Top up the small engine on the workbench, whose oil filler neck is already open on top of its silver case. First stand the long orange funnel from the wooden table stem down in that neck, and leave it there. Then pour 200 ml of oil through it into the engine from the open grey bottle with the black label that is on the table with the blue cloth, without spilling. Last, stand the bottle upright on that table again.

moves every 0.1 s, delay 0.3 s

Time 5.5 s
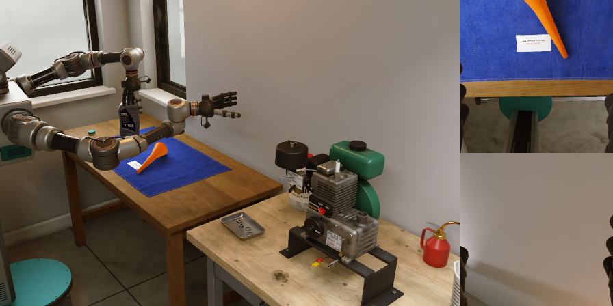C524 R506660727600503503498483599126t500425645i523574647m500574647r477574647e388683671 L385688819500600500553500416126t500576645i523426647m500426647r477426647e309644849

R487515522495509513500e506488528
R487511518495508511500e503489524
R488508514496506510500e504488520
R490506511496505508500e502490516
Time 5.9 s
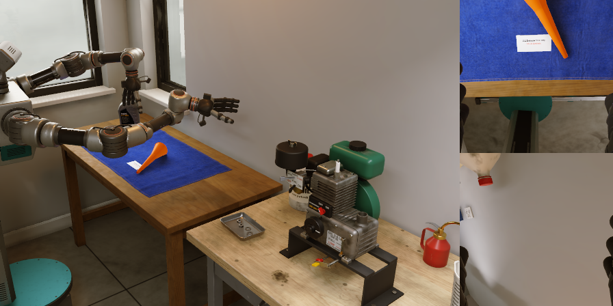C524 R503669737597522487516490598126t500425645i523574647m500574647r477574647e391679683 L385688819500600500553500416126t500576645i523426647m500426647r477426647e309644849

R493504507497504505500
R496501504
R498500501500500501500
hold
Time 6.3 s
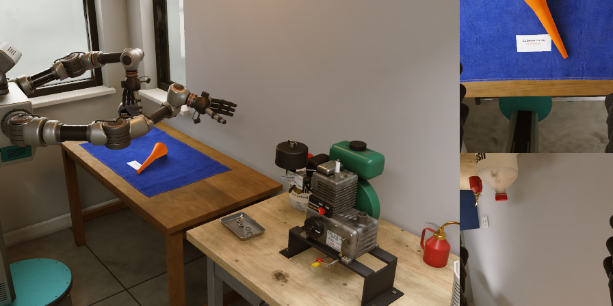C524 R497673743591533476526500597126t500425645i523574647m500574647r477574647e393674693 L385688819500600500554500416126t500576645i523426647m500426647r477426647e309645849

hold
hold
L503509501501496499500t500497500i500503500m500503500r500503500
L506519501501492499500t500496502i500502501m500502501r500502501
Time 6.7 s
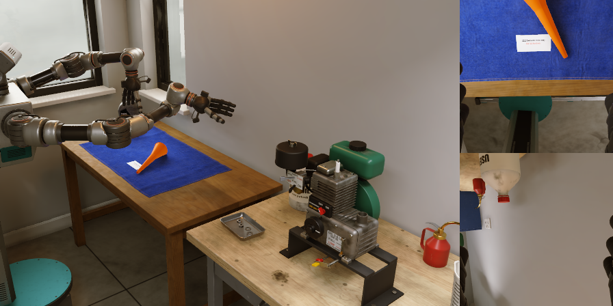C524 R497673743591534476526500597126t500425645i523574647m500574647r477574647e393674693 L385688819500600500553500416126t500576645i523426647m500426647r477426647e309645849

L510529501502488498500t500484505i500508503m500508503r500508503
L513537502503485498500t500496500i500504500m500504500r500504500
L514540503503483497500t500493498i500509499m500509499r500509499
L514541503503483497500t500496497i500507498m500507498r500507498
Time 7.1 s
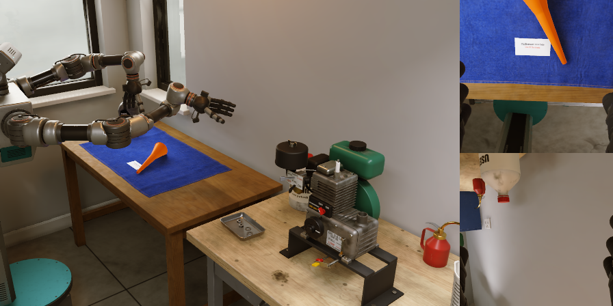C524 R497673743591534476526500597126t500425645i523574647m500574647r477574647e393674693 L387694819501600501561500420126t500573646i523428647m500428647r477428647e310646849

L514540503503483497500t500494498i500509499m500509499r500509499
L514540502503483497500t500493499i500510499m500510499r500510499
L514540502503483497500t500493500i500511500m500511500r500511500
L513538502503484497500t500493500i500512500m500512500r500512500
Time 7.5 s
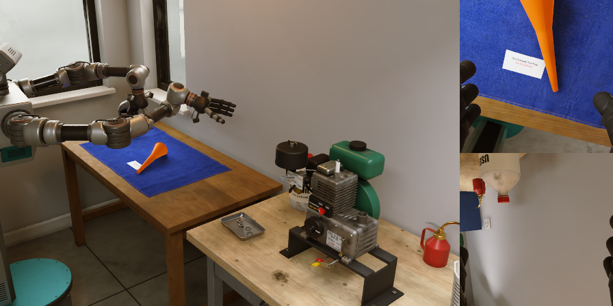C524 R497673743591534476526500597126t500425645i523574647m500574647r477574647e393674693 L393712821504600506579501439107t500563646i523439647m500439647r477439647e313655847

L511531502503487497500t500493500i500512500m500512500r500512500
L508522501502490498500t500493500i500512500m500512500r500512500
L504511500501495499500t500492500i500505500m500505500r500505500
R500500500 Lt500491499i500505500m500505500r500505500
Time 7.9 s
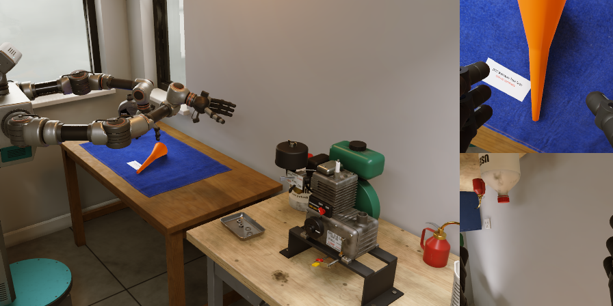C524 R497673743591534476526500597126t500425645i523574647m500574647r477574647e393674693 L400730822505599512593500463084t500555645i523453647m500453647r477453647e318666839

Lt500490499
Lt500497500i500502500m500502500r500502500
Lt500490499i500507499m500507499r500507499
Lt500498500i500501500m500501500r500501500
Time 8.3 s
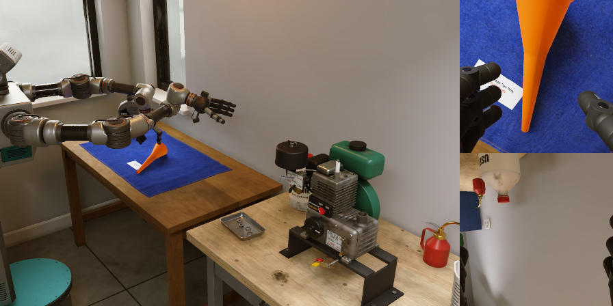C524 R497673743591534476526500597126t500425645i523574647m500574647r477574647e393674693 L401733822505599514594500467070t500548645i523460647m500460647r477460647e318668838

L500501501t500498500i500501500m500501500r500501500
L500507502t500498500i500498500m500498500r500498500
L500514503
L501522504
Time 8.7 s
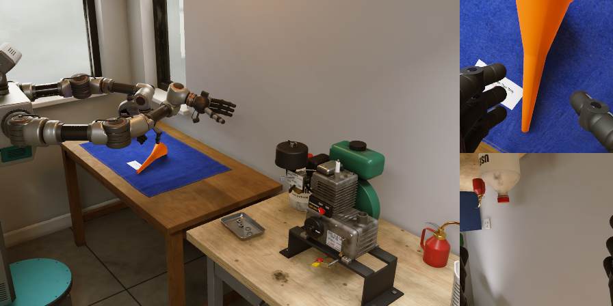C524 R497673743591534476526500597126t500425645i523574647m500574647r477574647e393674693 L401733822505599514594499467060t500541645i523464646m500464646r477464646e318668838

L502528505
L501531505500499499500
L501530505
L501524505
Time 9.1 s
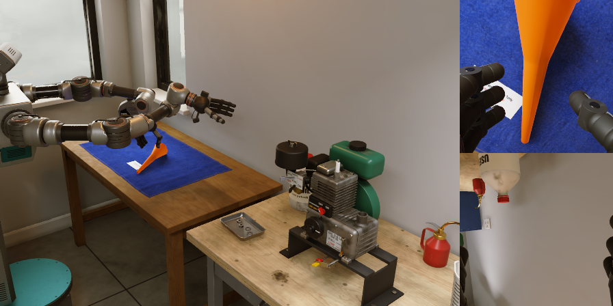C524 R497673743591534476526500597126t500425645i523574647m500574647r477574647e393674693 L401743824505599513594500467060t500540645i523462646m500462646r477462646e319674837

L501518503
L500509501
hold
hold
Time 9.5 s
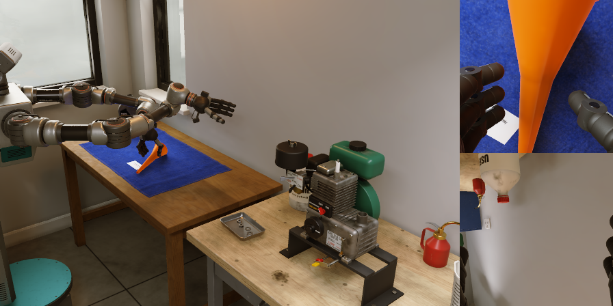C524 R497673743591534476526500597126t500425645i523574647m500574647r477574647e393674693 L402753826506599513595499468060t500540645i523462646m500462646r477462646e319679837

hold
L501504501
L501507501
L500508501
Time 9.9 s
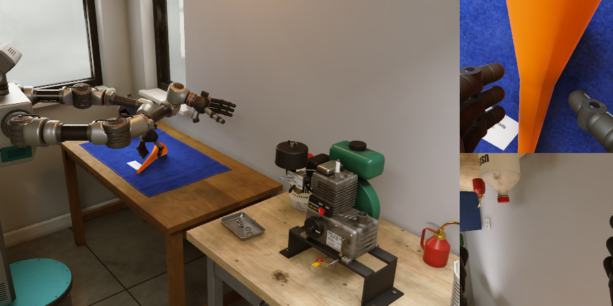C524 R497673743591534476526500597126t500425645i523574647m500574647r477574647e393674693 L402754826506599514595499468060t500540645i523462646m500462646r477462646e319681837

L500508501
hold
hold
Lt500497500i500503500m500503500r500503500
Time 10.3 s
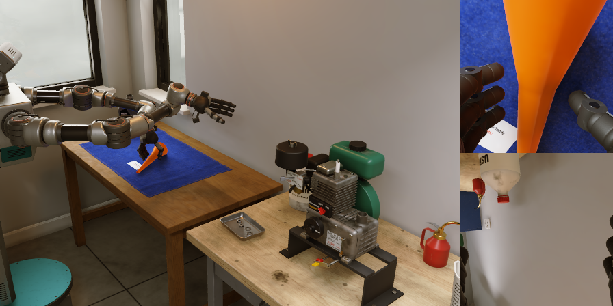C524 R497673743591534476526500597126t500425645i523574647m500574647r477574647e393674693 L402757826506599514595499468060t500540645i523462646m500462646r477462646e319682836

Lt500495500i500505500m500505500r500505500
hold
Lt500495500i500505500m500505500r500505500
Lt500495500i500505500m500505500r500505500
Lt500495500
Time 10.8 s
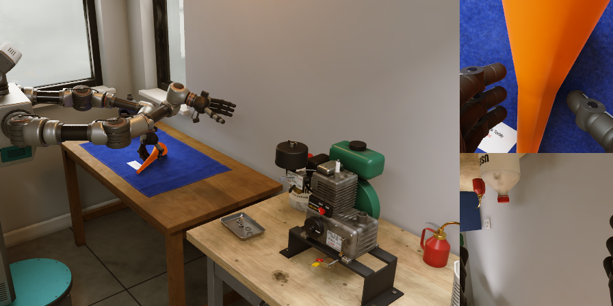C524 R497673743591534476526500597126t500425645i523574647m500574647r477574647e393674693 L402758826506599514595499468054t500537645i523465646m500465646r477465646e319683836

Lt500495500i500505500m500505500r500505500
Lt500495500i500504500m500504500r500504500
Lt500495500i500504500m500504500r500504500
Lt500495500i500504500m500504500r500504500
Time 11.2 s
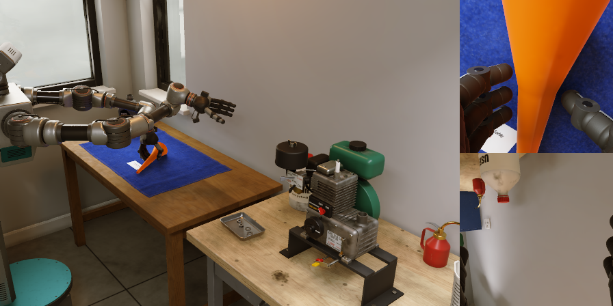C524 R497673743591534476526500597126t500425645i523574647m500574647r477574647e393674693 L402758826506599514595499468044t500532645i523470646m500470646r477470646e319683836

Lt500495500i500504500m500504500r500504500
Lt500495500i500504500m500504500r500504500
Lt500498500i500501500m500504500r500504500
Lt500501500i500499500m500504500r500504500
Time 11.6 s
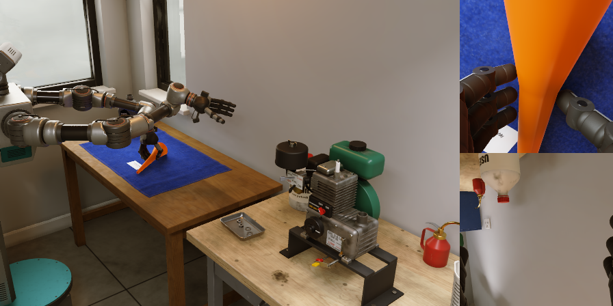C524 R497673743591534476526500597126t500425645i523574647m500574647r477574647e393674693 L402758826506599514595499468034t500527645i523475646m500475646r477475646e319683836

Lm500501500r500499500
Lt500489497i500505499m500503499r500503499
Lt500479492i500511497m500508497r500508497
Lt500472489i500515496m500512496r500513496
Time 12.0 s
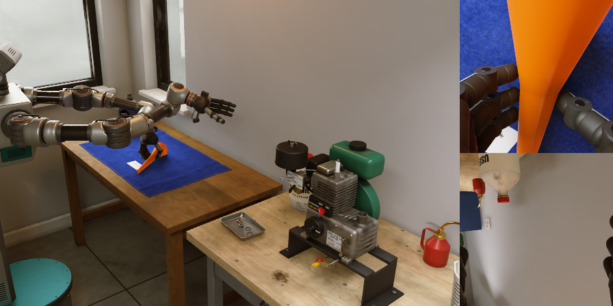C524 R497673743591534476526500597126t500425645i523574647m500574647r477574647e393674693 L402758826506599514595499468030t500526645i523475647m500479646r477478647e319683836

R499500501t500501500 L500499500t500475490m500513496r500514496
R494503505 L500492500i500515496m500514496
R486508510t500502500i500498500m500498500r500498500 L500483500
R478512515t500504502i500498501m500498501r500498501 L500473500
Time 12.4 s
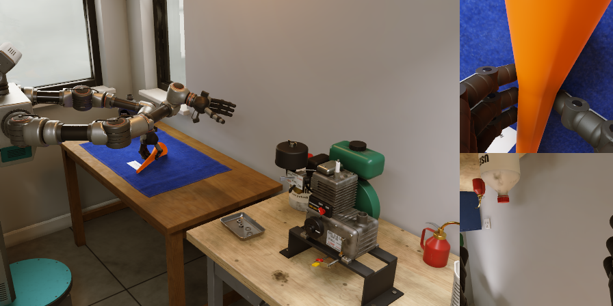C524 R497673743591534476526500597126t500425645i523574647m500574647r477574647e393674693 L402758826506599514595499468026t500522644i523477646m500479646r477478646e319683836

R473515519t500502500i500498500m500498500r500498500 L500465500
R470517521t500504502i500498501m500498501r500498501 L500462500
R470517522t500511503i500495502m500495502r500495502 L500462500
R470517522t500501500i500499500m500499500r500499500e501506508 L499463501
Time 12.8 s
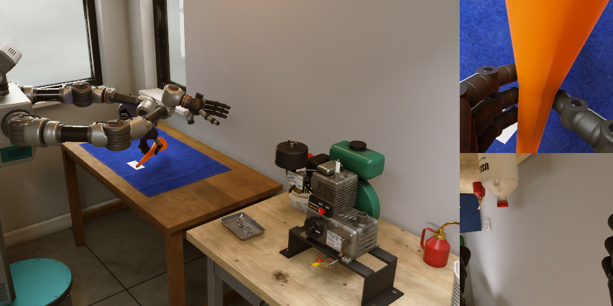C524 R489677748591534476526500597126t500427646i523572647m500572647r477572647e392676692 L402749826506599514595499468025t500522644i523477646m500479646r477479646e319679837

R470518522t500505501i500497500m500497500r500497500 L497463503502500500500
R470517522t500495497i500502498m500502498r500502498 L494460505504499500500
R470517522t500499498i500498499m500498499r500498499 L491457507506499499500
R470516522t500498499i500501500m500501500r500501500 L487455510508499498500
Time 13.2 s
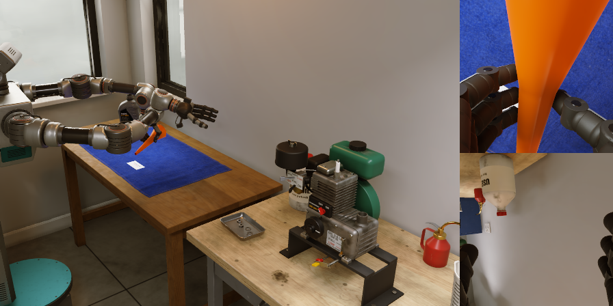C524 R476685758591534476526500597118t500433647i523569648m500569648r477569648e392680694 L402732827506599514595499468025t500522644i523477646m500479646r477479646e318669839

R470517521t500509502i500495501m500495501r500495501 L484454513510499497500
R470517522t500502499i500497499m500497499r500497499e499508517 L482453514511499497500
R471517522t500506501i500497500m500497500r500497500e499506519 L482453515512499498500
R470517522t500497498i500501499m500501499r500501499 L482453515512499498500e483463503
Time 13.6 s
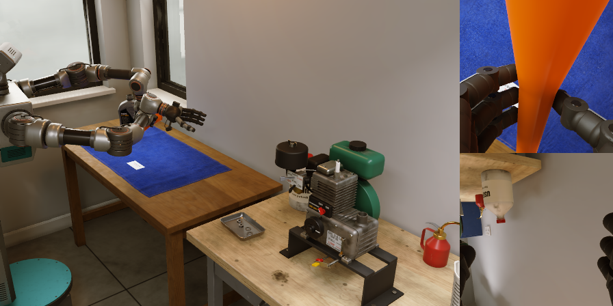C524 R462692768591534476526500597119t500431646i523568647m500568647r477568647e392685699 L397712831509596525595499469025t500522644i523477646m500479646r477479646e314655844

R470517521t500500499i500501500m500501500r500501500 L482453515512499497500e482463502
R470516521t500504501i500496501m500496501r500496501 L482453514511499497500e482466501
R471517521t500500499i500499500m500499500r500499500 L482454515511498498500
R471516523t500502499i500497499m500497499r500497499e497497523 L483455514511498498500
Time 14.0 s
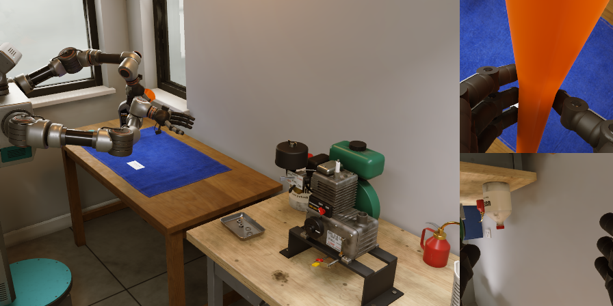C524 R448700778591534476526500597112t500435646i523565647m500565647r477565647e391689706 L389691838513590542595500470025t500522644i523477646m500479646r477479646e307639848

R472516522t500502499i500497499m500497499r500497499e501467523 L484457513511499497500
R472516520i500497499m500497499r500497499e500456525 L483456514512499497500
R471516519t500504501i500498501m500498501r500498501e496464528 L482454515512499497500
R470516521t500498500i500499500m500499500r500499500e493472532 L482454515511498497500
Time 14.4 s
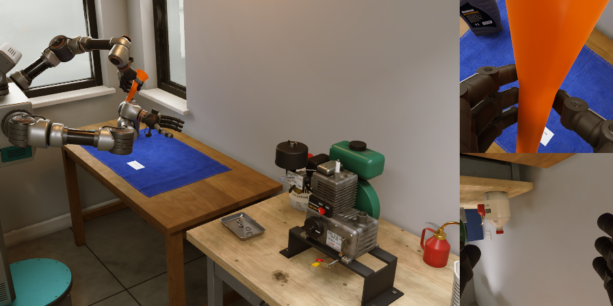C524 R434708789591534476525500597106t500438645i523562647m500562647r477562647e390686719 L380668845516579559596501472025t500522644i523477646m500479646r477479646e296622848

R470517521t500502499i500497500m500497500r500497500e489479533 L483454515511498498500e489486497
R470516522t500502500i500499500m500499500r500499500e487485534 L483453515512499498500e479479494
R470517522t500511501i500495501m500495501r500495501e485491534 L482455515512499497500
R469516521t500502500i500497500m500497500r500497500e484495533 L481453514512499496500
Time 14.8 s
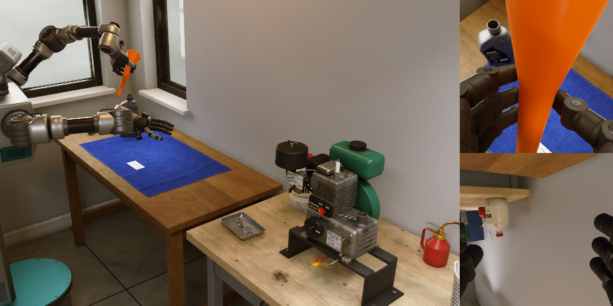C524 R420716798591533476526500597103t500439646i523559647m500559647r477559647e387673732 L372646852518567572597501474025t500522644i523477646m500479646r477479646e288612847

R469516522500500501500t500503500e482498533 L482453515512499497500
R470517523t500496499i500501499m500501499r500501499e480500533 L483454516512499497500
R471517522t500501499i500497499m500497499r500497499e480503530 L483455516512498497500t500478491i500515495m500514495
R470517522t500499500i500499500m500499500r500499500e479505529 L483454515512498497500
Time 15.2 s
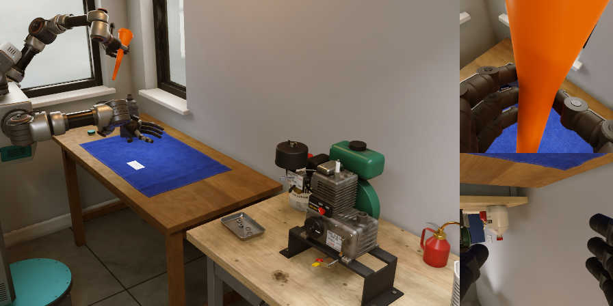C524 R408722806591534476526500597094t500444646i523556647m500556647r477556647e382671744 L365628858520554582597501476025t500522644i523477646m500479646r477479646e279603845

R470517521t500509501i500494501m500494501r500494501e478507528 L483454514512499497500
R475513517t500503499i500498500m500498500r500498500e480506523 L485462512510499497500
R481510513t500507500i500496500m500496500r500496500e486505516 L489473509507499498500
R490507508t500497500i500500499m500500499r500500499 L495485505505500499500
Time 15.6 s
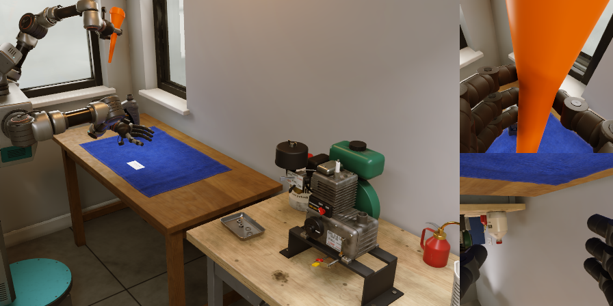C524 R395730816591534475526500597093t500443645i523554646m500554646r477554646e372672758 L358607866520537591598501478025t500522644i523477646m500479646r477479646e270597842

Rt500498500i500501500m500501500r500501500 L499495501
hold
hold
hold
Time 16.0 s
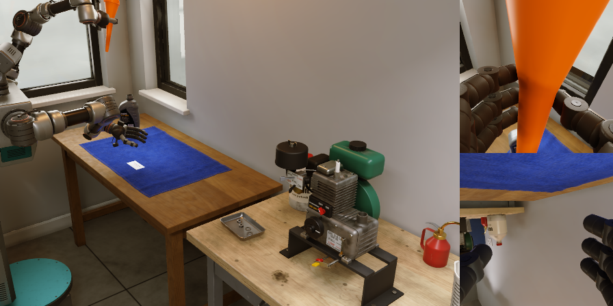C524 R388734821591534475526500597086t500447646i523551646m500551646r477551646e365674766 L353596869521528594598500478025t500522644i523477646m500479646r477479646e264593841

B500505503
B499515510
B497527519
B496538527
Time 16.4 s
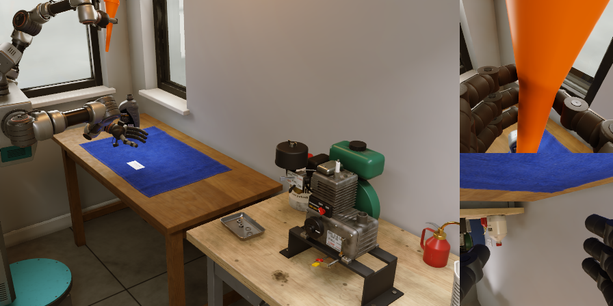C524 R388734821591534476526500597088t500446645i523552647m500552647r477552647e366674766 L353596869521528594598500479025t500522644i523477646m500479646r477479646e264593841

B497548533
B498555538
B499559541
B501562543
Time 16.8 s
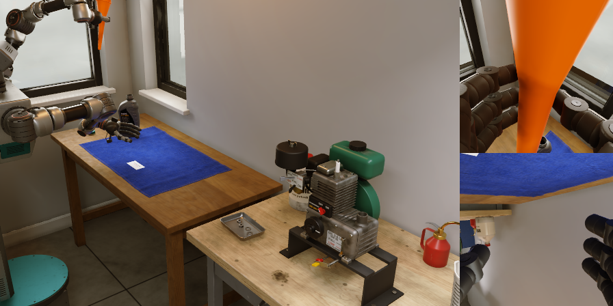C524 R374734841592534482519500598088t500446645i523552647m500552647r477552647e358674780 L337596886514527595599500485025t500522644i523477646m500479646r477479646e252593850

B503562543
B505559541
B506553537
B506546532
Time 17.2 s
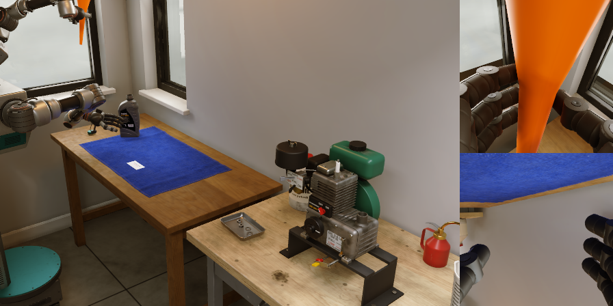C524 R346734879594534494507500600088t500446645i523552647m500552647r477552647e337674815 L302596919502528596600500498025t500522644i523477646m500479646r477479646e223593871

B506537526
B506526519
B504514511
hold
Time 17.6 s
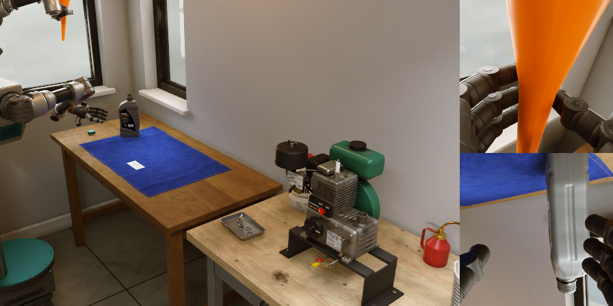C524 R319734910594534504496500600088t500446645i523552647m500552647r477552647e316675847 L271596946491528596600500509025t500522644i523477646m500479646r477479646e197593889

hold
hold
hold
hold
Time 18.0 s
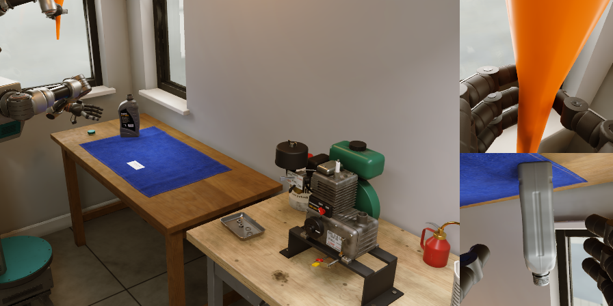C524 R313734918594534507493500600088t500446645i523552647m500552647r477552647e310675858 L264596952489528595599500512025t500522644i523477646m500479646r477479646e188593895

hold
hold
Lt500479492i500516494
hold
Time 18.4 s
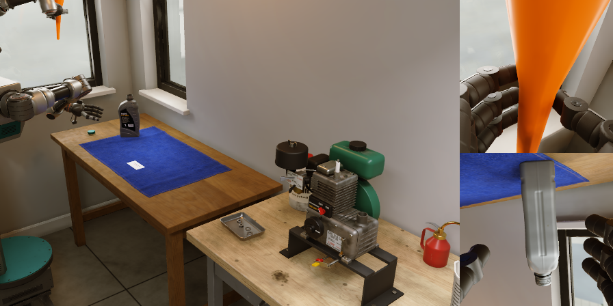C524 R313734917594534507493500600088t500446645i523552647m500552647r477552647e310674857 L264596951489528595599500512025t500522644i523477646m500479646r477479646e189593895

hold
R507501501
R515502502500501500500
R523502503500502500500
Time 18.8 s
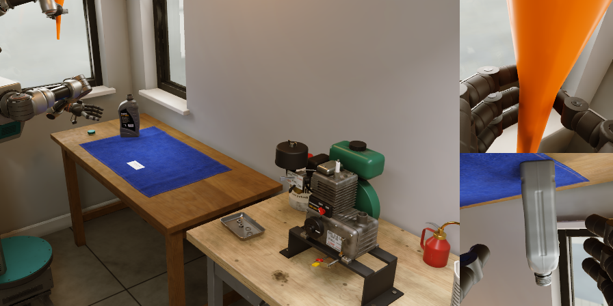C524 R313734917594534507493500600088t500446645i523552647m500552647r477552647e310674857 L264596951489528595599500512025t500522644i523478646m500480646r477479646e189593895

R528503504
R530504505500501501500
R530503504500502501500
R523502503
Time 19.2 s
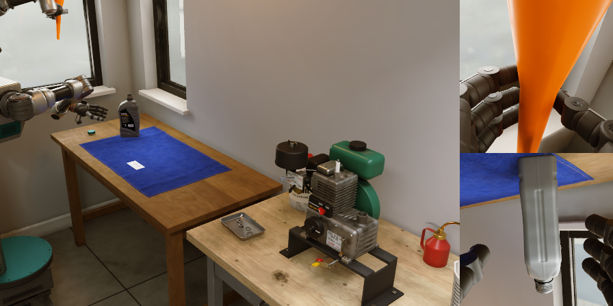C524 R321735918594534505495500600088t500446645i523552647m500552647r477552647e312675856 L264596951489528595599500512025t500522644i523478646m500480646r477479646e189593895

R517502502501501500500
R509501502
hold
R499500500
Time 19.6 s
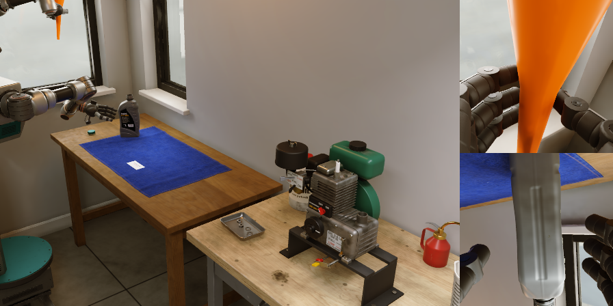C524 R333736920594535503497500600088t500446645i523552647m500552647r477552647e317676853 L264596951489528595599500512025t500522644i523478646m500480646r477479646e189593895

hold
R501500499
R506501500
R513501500e504496499
